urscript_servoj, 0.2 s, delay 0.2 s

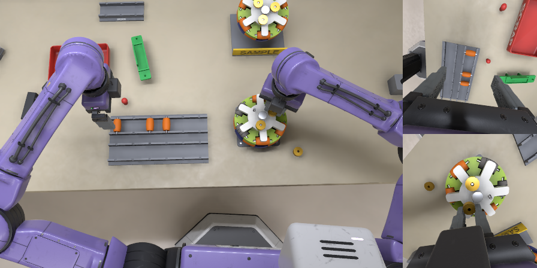R joints 93 25 103 95 -39 -130 -39, 477 -43 105, 0 0 -100, 38 92 0, 23. L joints 145 72 55 107 -23 -129 -7, 438 365 175, 0 0 -100, 100 7 0, 94. Torso joints 579. Base. Camera 142 132 963, 29 1 -96, 5 -100 0
servoj([1.6168, 0.4308, 1.7925, 1.6631, -0.6805, -2.2746, -0.6775]) # right
rq_move(192) # right
servoj([2.5300, 1.2530, 0.9652, 1.8631, -0.4087, -2.2555, -0.1238]) # left
rq_move(0) # left
set_torso([0.579])
set_base([0.000, 0.000, 0.0000])

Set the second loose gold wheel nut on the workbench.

servoj([1.6518, 0.4306, 1.7869, 1.6535, -0.6422, -2.2859, -0.6709]) # right
rq_move(213) # right
set_base([0.000, 0.000, 0.0001])
